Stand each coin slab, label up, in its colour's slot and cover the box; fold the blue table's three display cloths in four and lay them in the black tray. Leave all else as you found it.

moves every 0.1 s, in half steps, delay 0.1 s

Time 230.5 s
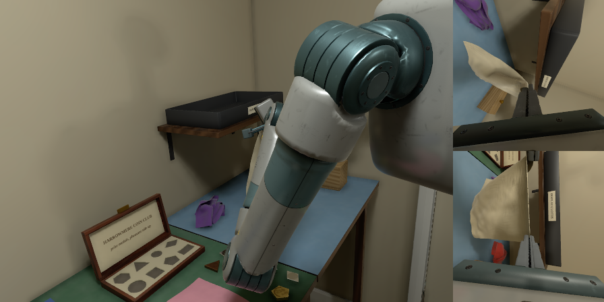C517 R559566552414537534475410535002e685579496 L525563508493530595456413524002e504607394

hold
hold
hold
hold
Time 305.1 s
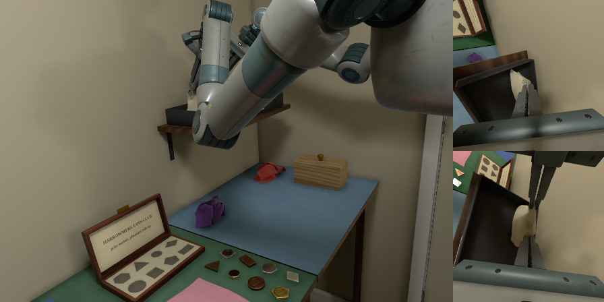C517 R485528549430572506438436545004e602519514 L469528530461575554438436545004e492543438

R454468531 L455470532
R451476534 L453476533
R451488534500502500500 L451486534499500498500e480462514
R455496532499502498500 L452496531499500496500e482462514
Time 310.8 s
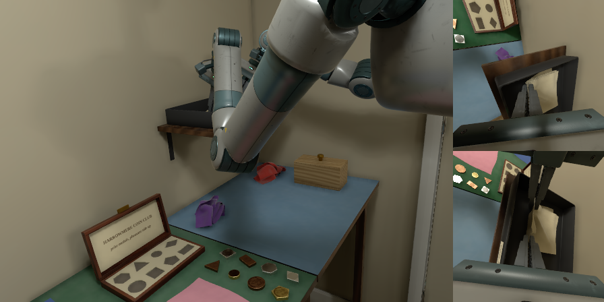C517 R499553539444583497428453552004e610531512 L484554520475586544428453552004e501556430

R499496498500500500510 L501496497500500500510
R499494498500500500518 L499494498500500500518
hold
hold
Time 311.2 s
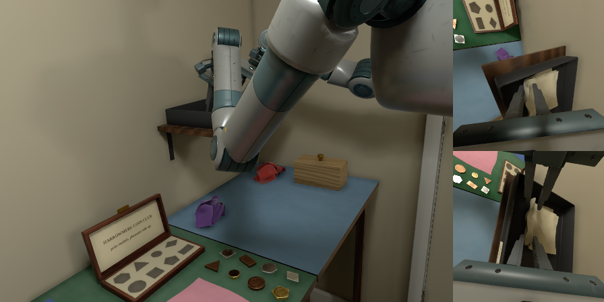C517 R499553539444583497428453552022e610531512 L484554520475586544428453552022e501556431

hold
R501496497 L503496497
R506488498501500504500 L504488494501500504500
R509478496504500505503 L505478492504500505500
R515466494505500509500 L508464488505500509500e487494499
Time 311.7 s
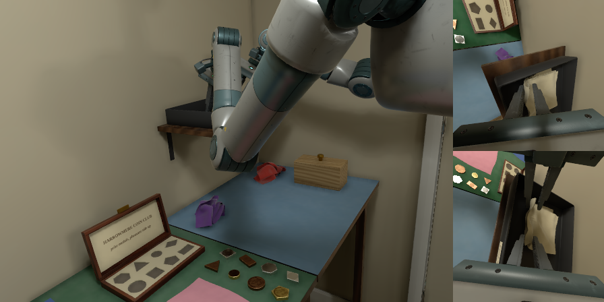C517 R499553539443582497429453552022e610531512 L484554520475586544429453552022e501556431

R519454493509500512500 L511452485509500512500e456480491
R521448492510500515500 L513446484510500515500e432470485
R522446491513500517503 L514446482513500517500e424466482
R522446491515500518500 L514448480515502516500e440474482
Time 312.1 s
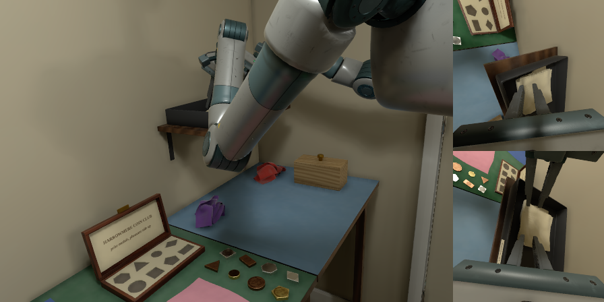C517 R502546539438579501432446549023e614532513 L485547518469582548432446549022e495554429

R526446494516502520500 L514448480515504518500e457482484
R526446494517502521500e535522497 L516446479518504519500e473490487
R526446496517502521500e535524495 L516446481519504521500e481494490
R522454496515502518500 L515454483515502518500
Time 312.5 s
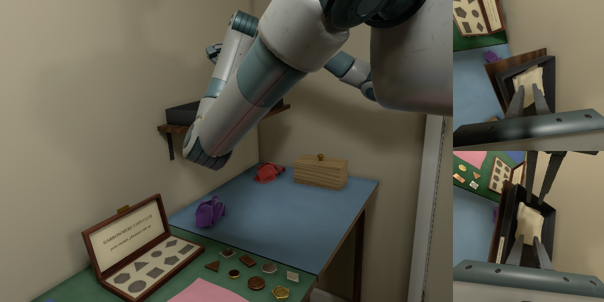C517 R505537538430571508439434544025e621535513 L487538515461574556439434544022e486550427

R518464495511502513500 L509464486511502513500
R509478496507500508500 L505478492507500508500
hold
hold
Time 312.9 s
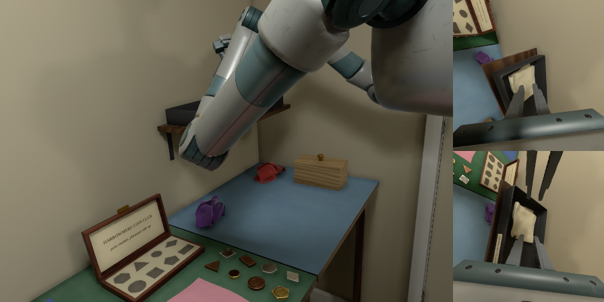C517 R508530538424564515445426540025e626538512 L489531512456565562445426540022e485550426

R501498497 L501498497
hold
hold
R514498497499504503500 L511498496500506504500
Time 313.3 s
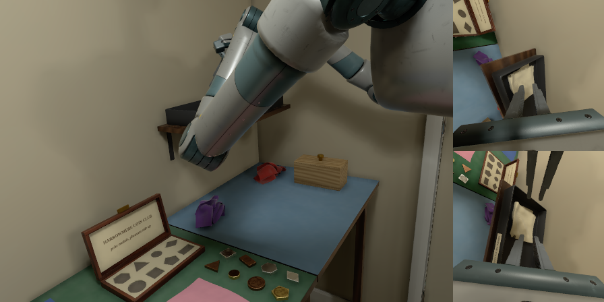C517 R508530538424563514445426539025e626538512 L489531512455565562446426539022e485550426

R527498498498508505500 L521500492497512510500
R549498498495512508500 L536500488496522519500
R564498499492516512500 L546500486496528523503
R572496498492518512500 L554500485497532525500e481500479
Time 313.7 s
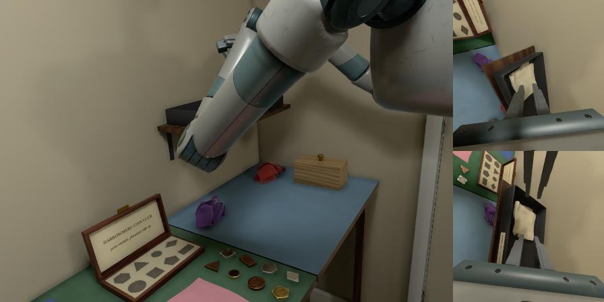C517 R514530538423561517450425543025e630541512 L493531511456563565454423544022e484550425

R574498497490518512500 L556502485495534526500e479498480
R574498497490518512500 L554504485496536527500e477496479
R573500500490520512500 L552506484496536527500e479498478
R573502500492520514500 L548510486496534527500e478500476
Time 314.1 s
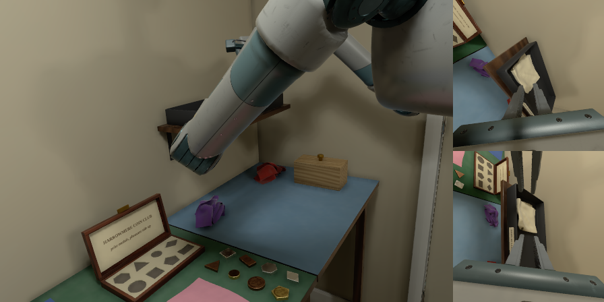C517 R526530537420556522461424552025e641547508 L502532509460557572477418553025e481550421

R572506498491520514500 L543516483495534526500e474498471
R571516496488520513500 L540528480491532527500e476498471
R567524496486518514500 L534544478487528527500e478500470
R558534495482516514500 L524570474480524527500e480506465
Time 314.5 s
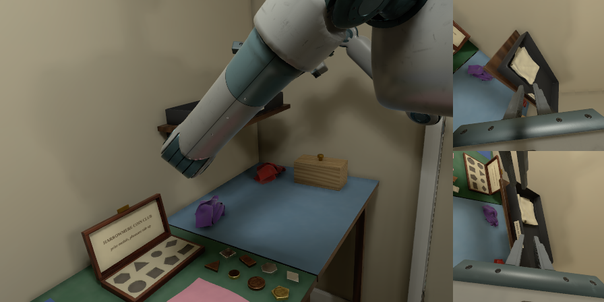C517 R539532537419551529474425561025e652554502 L509536506466554577502419558025e477550417

R551542493477514513500 L510594470476520526503e481510456
R545548494475512514500 L499612468472518528500e478514448
R540556493475512512500 L492620467472518528500e479512446
R538560492473512513500 L487622466472518528500e480510448
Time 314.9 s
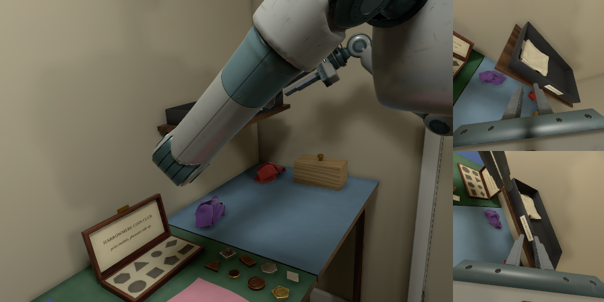C517 R547539536417548529486432572025e662561493 L511552502466559573522429567028e474551410

R537562490473510513500 L487622466472518528500e483510451
R536562493473510515500 L485622467472516528500e486508458
R536562493475512514500 L483620468472516528503e491506465
R536562493475512514500 L477618473472516528500e490502469
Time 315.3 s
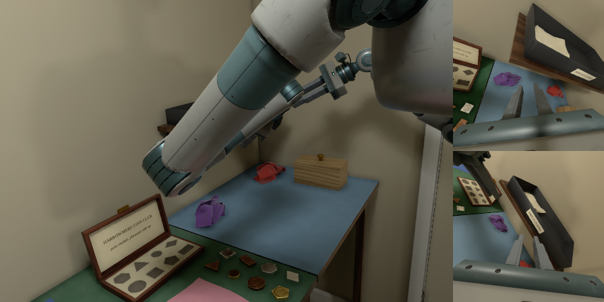C517 R554550535415546527496444583025e670567482 L508573497462564567540446574028e471553402

R536564493475512512500 L471614479472516528500e489500476
R536562493473512513500 L461606487474514523500e488496481
R536562493473512513500e525524437 L455598494477512518500e485494484
R536562493473510515500e523522438 L449588500479512512500e484490487
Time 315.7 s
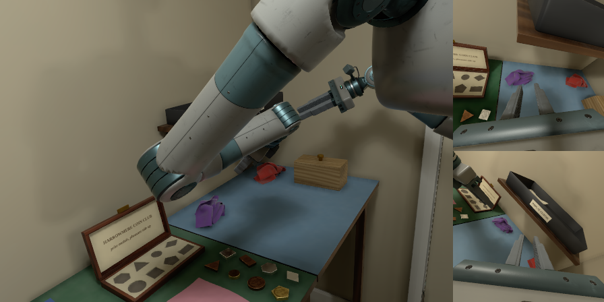C517 R560561534413543526506457590025e676572471 L503593494457567560554465577031e469554397

R536564493475510514500 L444584504481510512503e486490492
R536562493475512514500 L439580508481510512500e489488498
R536562493475512512500 L439580508481510512500e491490504
R536562493473512513500 L438578511481510512500e494492507
